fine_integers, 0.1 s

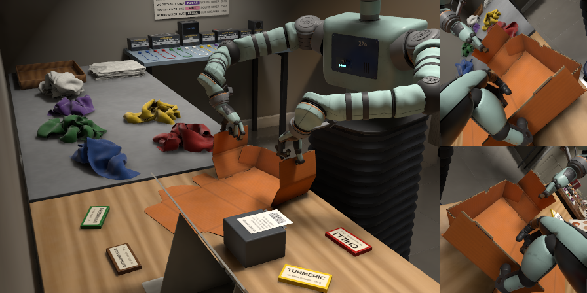R 505 -141 125, 0 -6 -100, 0 100 -6, 28, tips 13 11 90, 13 68 91, 5 37 63. L 504 115 126, 0 6 -100, -1 100 6, 29, tips 13 -11 91, 13 -68 92, 5 -36 62. Base. Camera 1447 1009 686, -57 -74 -37, -79 62 -2
50505,-14058,12536,-28,-31378,912,2835,1309,1129,9036,1291,6767,9143,511,3680,6251,50390,11453,12576,107,-31398,-899,2888,1304,-1067,9079,1286,-6798,9152,507,-3632,6210,0,0,0

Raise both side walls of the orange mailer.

50448,-18133,12089,-26,-31389,-352,2825,1295,1044,9062,1335,6806,9067,512,3688,6251,50227,15503,12132,105,-31389,364,2861,1325,-1085,9042,1270,-6798,9144,509,-3633,6220,18,-3,-1
